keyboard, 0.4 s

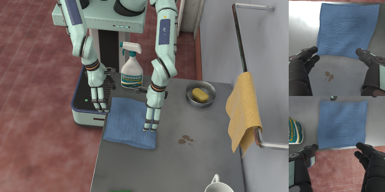R -105 1044 863, 31 94 -10, -22 -3 -98, 116, tips 0 -69 177, 15 69 178, -15 68 178. L 72 1050 774, -14 99 -4, -2 4 100, 115, tips 0 70 177, 15 -68 178, -15 -68 178. Camera 2033, 4 77 64, 100 -5 0

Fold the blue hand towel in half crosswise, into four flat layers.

R> d2 r3 s8 i1 j2 L> d3 r1 w8 e12
